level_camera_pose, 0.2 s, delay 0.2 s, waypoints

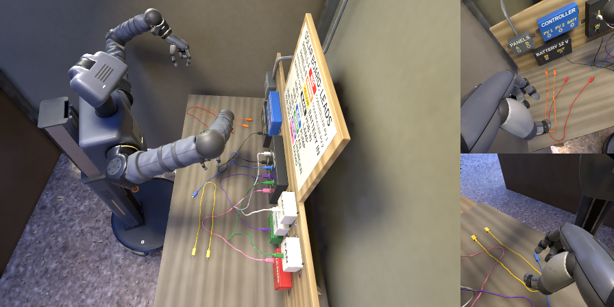R -40 940 568, 19 79 -58, -95 1 -31, 23, tips 16 20 124, 15 74 126, 7 43 74, -10 41 66, -22 39 59. L -198 755 1024, 2 97 -26, -100 1 -6, 24, tips 16 -20 125, 15 -74 126, 6 -43 74, -10 -40 66, -22 -39 59. Base. Camera 1116, 4 83 56, 100 -5 0
R490735392519579442405501469023t500500500i500500500m500500500r500500500l500500500 L451689506502597474400501494024t500500500i500500500m500500500r500500500l500500500 B500500500

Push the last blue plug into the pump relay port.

R482750391486577437403501523024t500499501 L451689506502597474400500493024l501500499 B500500501
